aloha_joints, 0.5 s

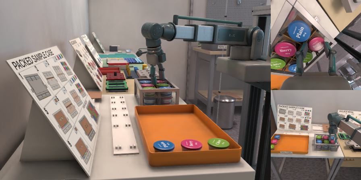R joints -27 93 103 103 -4 -106 72, 602 268 94, -17 -17 -97, -69 -68 24, 52. Torso joints 650. Camera 832 1409 328, -11 -97 -24, -99 11 0
[-0.478, 1.623, 0.103, 0.103, -0.073, -1.857, 1.255, 0.54, 0.650]

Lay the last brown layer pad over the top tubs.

[-0.475, 1.625, 0.101, 0.101, -0.074, -1.859, 1.252, 0.51, 0.650]
